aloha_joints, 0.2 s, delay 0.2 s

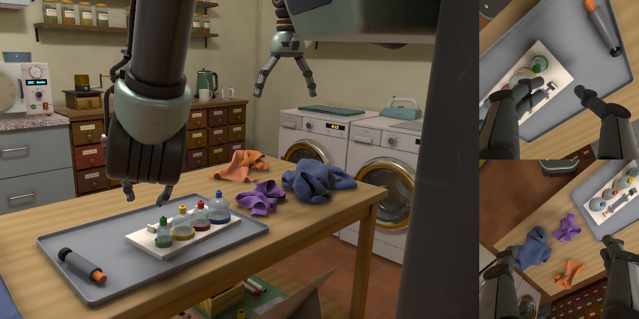R joints 61 -22 47 -11 -110 -74, 643 -27 341, 0 0 -100, 0 100 0, 126, tips 0 -75 146, 12 74 147, -12 74 147. L joints 13 10 90 4 -102 -97, 493 325 125, 1 11 -99, 9 99 11, 46, tips 0 32 145, 12 -31 147, -12 -31 147. Torso joints 886. Base. Camera -309 260 429, 95 -17 -27, -17 -99 2
[0.234, 0.176, 1.570, 0.065, -1.788, -1.685, 0.37, 0.000, 0.032, 0.145, 0.012, -0.031, 0.147, -0.012, -0.031, 0.147, 1.071, -0.385, 0.818, -0.193, -1.914, -1.295, 1.00, 0.000, -0.075, 0.146, 0.012, 0.074, 0.147, -0.012, 0.074, 0.147, 0.886, 0.000, 0.000, 0.000]

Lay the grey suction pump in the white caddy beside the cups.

[0.115, 0.380, 1.627, 0.204, -1.814, -1.163, 0.37, 0.000, 0.033, 0.145, 0.012, -0.031, 0.147, -0.012, -0.032, 0.147, 1.071, -0.384, 0.816, -0.193, -1.913, -1.295, 1.00, 0.000, -0.075, 0.146, 0.012, 0.074, 0.147, -0.012, 0.074, 0.147, 0.886, 0.000, 0.000, 0.000]
